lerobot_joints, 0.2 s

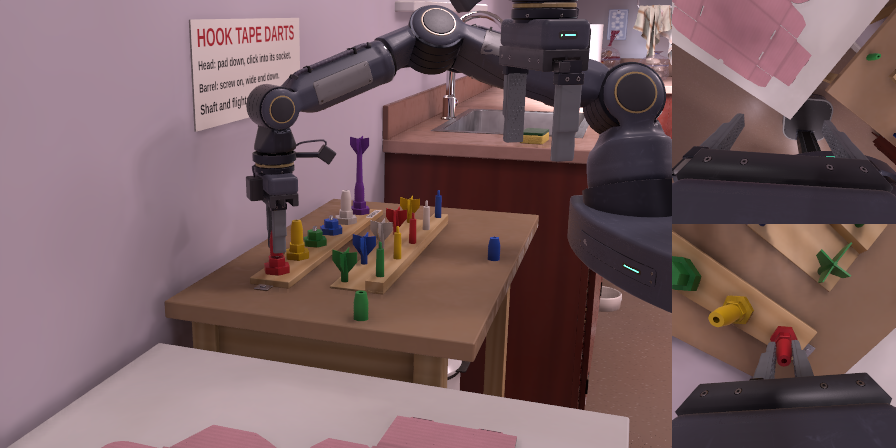R joints 10 68 24 49 -45 72 -172, 654 -213 901, -1 -1 -100, -15 99 0, 21. L joints -14 12 -13 93 -18 76 5, 431 270 1139, 0 0 -100, 0 -100 0, 110. Torso joints 570. Camera 781 1034 1266, -17 -95 -26, -98 18 0
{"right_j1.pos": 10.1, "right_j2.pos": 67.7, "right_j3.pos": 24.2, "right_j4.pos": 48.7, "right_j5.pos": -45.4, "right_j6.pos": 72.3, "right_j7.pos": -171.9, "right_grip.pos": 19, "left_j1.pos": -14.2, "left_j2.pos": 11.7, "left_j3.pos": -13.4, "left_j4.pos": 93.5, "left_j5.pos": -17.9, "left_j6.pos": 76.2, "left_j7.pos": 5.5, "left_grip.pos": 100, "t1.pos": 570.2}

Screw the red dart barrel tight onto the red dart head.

{"right_j1.pos": 12.1, "right_j2.pos": 68.6, "right_j3.pos": 29.4, "right_j4.pos": 48.3, "right_j5.pos": -49.7, "right_j6.pos": 73.8, "right_j7.pos": -172.2, "right_grip.pos": 13, "left_j1.pos": -14.2, "left_j2.pos": 11.6, "left_j3.pos": -13.4, "left_j4.pos": 93.4, "left_j5.pos": -17.9, "left_j6.pos": 76.2, "left_j7.pos": 5.5, "left_grip.pos": 100, "t1.pos": 570.0}
